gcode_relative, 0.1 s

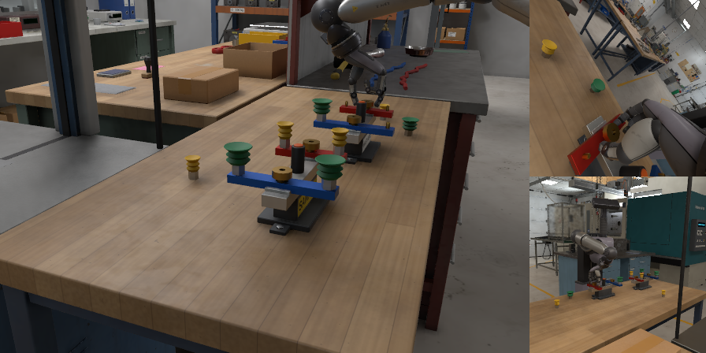R 406 -423 974, 1 0 -100, -99 -17 0, 19, tips 13 17 104, 12 62 105, 6 36 62, -8 34 55. Base. Camera 333 636 1204, 25 -90 -37, -96 -28 2

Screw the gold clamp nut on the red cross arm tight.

G91 G1 X-0.8 Y0.4 Z0.2 A0.0 B0.2 C11.7 S19.1
